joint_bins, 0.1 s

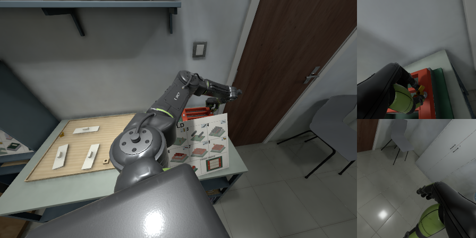R joints 128 93 -82 126 -85 96 -147, 331 -379 1210, 0 0 -100, 100 1 0, 96, tips 15 -12 123, 21 106 124, 4 106 125, -13 107 122, -28 104 102. L joints 91 51 -119 58 66 -76 110, 534 574 912, 0 3 -100, 6 -100 -3, 3, tips 16 -34 124, 16 -59 126, 7 -45 62, -10 -43 56, -22 -42 51. Torso joints 461. Base. Head 66 43. Camera 56 76 1435, 30 67 -68, 91 -41 0

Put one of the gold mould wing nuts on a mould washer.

128 128 128 128 128 128 128 255 128 128 128 128 128 128 128 128 128 128 128 128 128 128 128 127 128 128 127 128 129 128 0 128 128 128 128 128 128 128 128 128 128 128 128 128 128 128 128 128 128 128 128 128
